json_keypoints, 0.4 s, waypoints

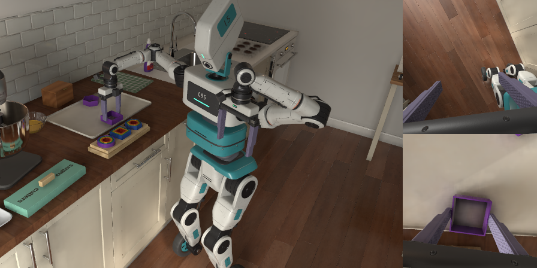R 296 -509 34, 0 0 -100, -96 -26 0, 84. L 320 361 311, 0 0 -100, 0 -100 0, 128. Base. Camera 1234 1130 1017, -61 -62 -50, -74 66 8
{"right": {"points": [296.1, -509.5, 154.4, 346.2, -495.8, 34.4, 246.1, -523.1, 34.4]}, "left": {"points": [320.0, 360.5, 430.6, 320.1, 286.5, 310.6, 320.1, 434.5, 310.6]}, "base": [0.0, 0.0, 0.000]}

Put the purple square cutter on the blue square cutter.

{"right": {"points": [296.1, -509.5, 161.3, 341.4, -497.1, 41.3, 250.9, -521.8, 41.3]}}
